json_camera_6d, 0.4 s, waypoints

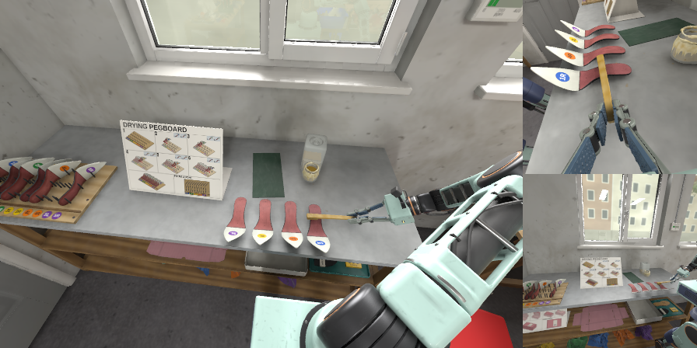R 350 166 810, -79 31 52, 7 -80 59, 13. Base. Head 6 49. Camera 762, 0 -66 -75
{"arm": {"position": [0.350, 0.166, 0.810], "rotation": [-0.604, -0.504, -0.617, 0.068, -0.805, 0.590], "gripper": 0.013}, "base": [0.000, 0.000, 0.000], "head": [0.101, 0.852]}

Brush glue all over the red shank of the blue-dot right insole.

{"arm": {"position": [0.374, 0.168, 0.810], "rotation": [-0.611, -0.500, -0.613, 0.067, -0.805, 0.589], "gripper": 0.009}, "base": [0.000, 0.000, 0.000], "head": [0.098, 0.850]}
